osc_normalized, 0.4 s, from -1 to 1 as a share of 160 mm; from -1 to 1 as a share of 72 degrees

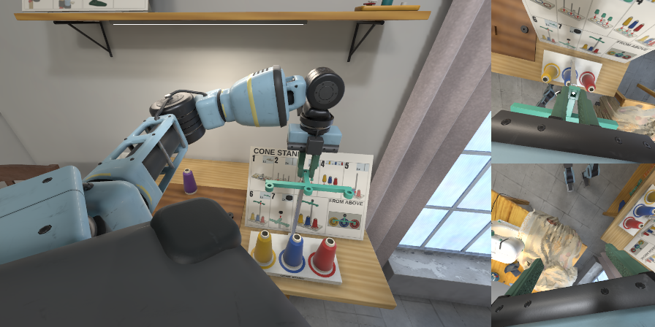R 402 -159 498, 0 0 -100, 0 100 0, 110. L 478 315 320, 0 0 -100, 71 -71 0, 17. Base. Head 53 34. Camera 98 70 637, 50 66 -56, 80 -61 0

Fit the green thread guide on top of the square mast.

[0.000, 0.000, 0.000, 0.000, 0.000, 0.000, -1.00, 0.006, 0.007, -0.043, 0.004, 0.006, 0.007, 0.99, 0.000, 0.000, 0.000, 0.000, 0.000]
